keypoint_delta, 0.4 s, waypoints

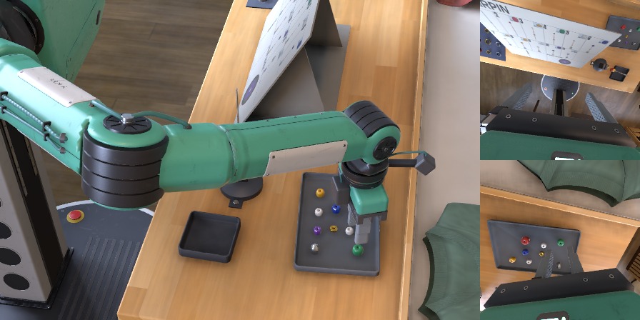R 158 984 850, 0 100 0, 18 0 -98, 30. L -29 682 1261, 0 100 0, -16 0 -99, 110. Camera 1901, -2 70 72, 100 3 0

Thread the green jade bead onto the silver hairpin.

R503549499501500499501499499 L500500500499500500499500500
